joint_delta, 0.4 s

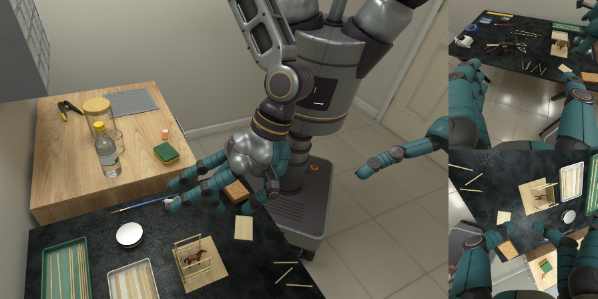R joints 10 60 26 97 96 -52 -50, 760 -114 165, 21 -17 -96, 47 -84 26, 46, tips 0 -39 232, 37 164 206, 0 36 234, -37 164 206. L joints 23 34 -10 130 -62 -42 90, 683 273 287, 71 -41 -57, -49 -87 1, 202, tips 0 120 232, 37 -117 234, 0 -117 234, -37 -117 234. Torso joints 217. Camera 1200 -12 753, -71 -23 -66, -35 93 6

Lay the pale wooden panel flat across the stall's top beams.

R552542532473611511502501t500500500i500500500m500500500r500500500 L500500500500501501500500
